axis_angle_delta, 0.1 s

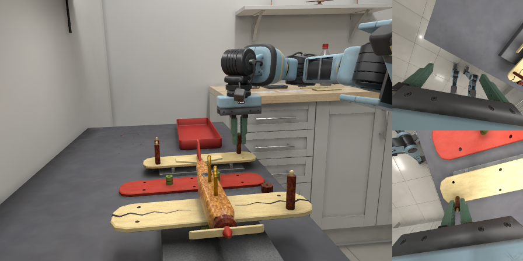R 308 -477 68, 0 0 -100, 97 -25 0, 12. L 445 169 202, 0 0 -100, 0 -100 0, 110. Base. Camera 713 254 288, -35 -91 -22, -93 36 -3

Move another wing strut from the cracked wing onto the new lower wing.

right position: 0.0 0.0 0.0; gripper: 2.7
